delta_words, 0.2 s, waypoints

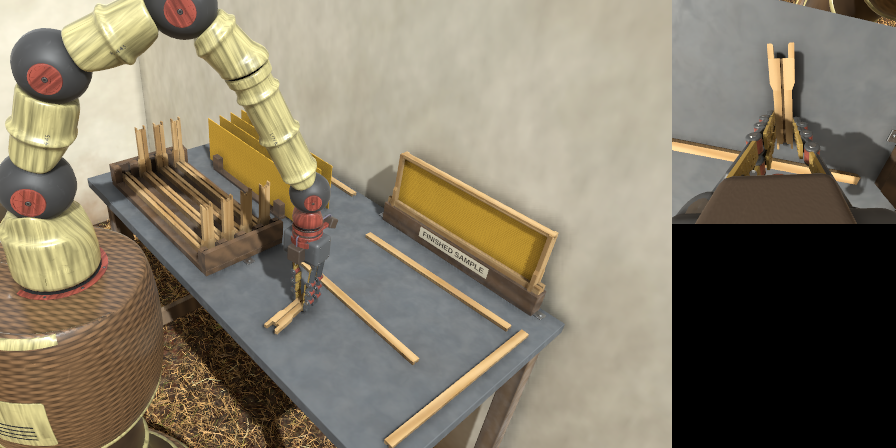R -2 862 933, 0 100 0, -82 0 57, 26. Base. Camera 895, 5 58 82, 100 -8 0

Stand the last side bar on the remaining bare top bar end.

R left 3 up 50 away 3 ccw 1 close 11 B500500500
